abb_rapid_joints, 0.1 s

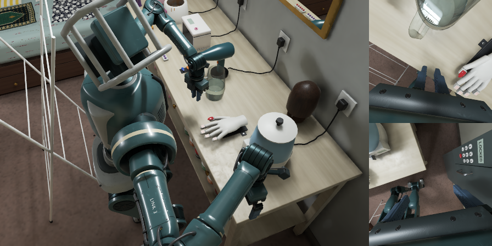R joints 20 100 -6 128 -74 95 -144, 303 -373 302, 0 0 -100, 0 -100 0, 110. L joints 93 60 -116 125 -103 70 95, 348 235 105, 0 0 -100, 46 -89 0, 20. Torso joints 424. Base. Camera 38 -692 1117, 16 61 -78, 96 -27 -1
T_ROB_R: MoveAbsJ [20.0,100.0,-5.7,127.8,-73.6,95.5,-143.6], vmax, fine, tool0;
T_ROB_R: g_MoveTo 110.0;
T_ROB_L: MoveAbsJ [92.5,59.6,-115.7,125.3,-103.2,70.0,94.9], vmax, fine, tool0;
T_ROB_L: g_MoveTo 19.7;
Set_torso [424.5];
Set_base [0.0,0.0,0.0];

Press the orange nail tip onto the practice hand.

T_ROB_R: MoveAbsJ [20.2,99.9,-6.4,127.9,-73.9,95.1,-143.6], vmax, fine, tool0;
T_ROB_L: MoveAbsJ [93.9,72.0,-117.4,127.2,-104.2,70.8,96.1], vmax, fine, tool0;
Set_torso [427.0];
Set_base [-0.1,0.1,0.0];
